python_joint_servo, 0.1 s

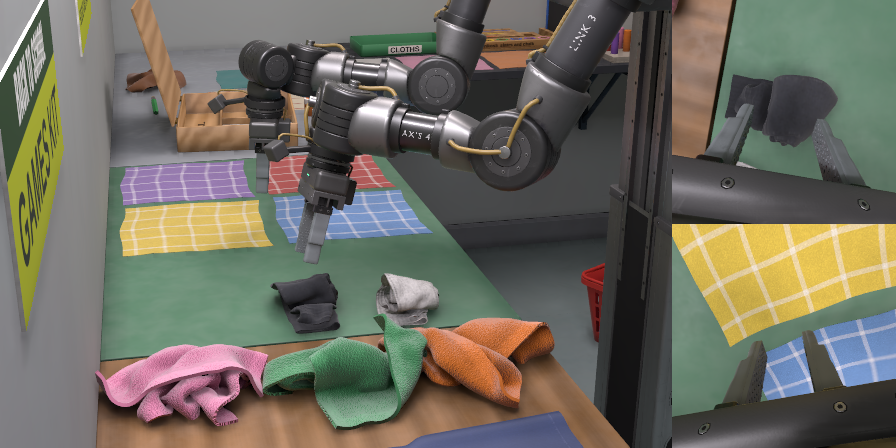R joints 15 -4 23 90 -44 -102 31, 491 -313 887, 6 -1 -100, -17 -99 0, 36. L joints 22 -4 -36 82 -61 -97 96, 472 32 891, 28 14 -95, 1 -99 -14, 58. Torso joints 931. Base. Camera 705 1404 1437, -18 -92 -34, -98 20 -1
right.servo_j([0.253, -0.064, 0.408, 1.575, -0.775, -1.778, 0.541])
right.gripper.move(0.036)
left.servo_j([0.386, -0.066, -0.633, 1.424, -1.070, -1.690, 1.680])
left.gripper.move(0.058)
torso.move(0.931)
base.move(0.000, 0.000, 0.000)

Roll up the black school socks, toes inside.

left.servo_j([0.428, -0.089, -0.702, 1.343, -1.063, -1.715, 1.664])
left.gripper.move(0.061)
base.move(0.000, 0.000, -0.001)
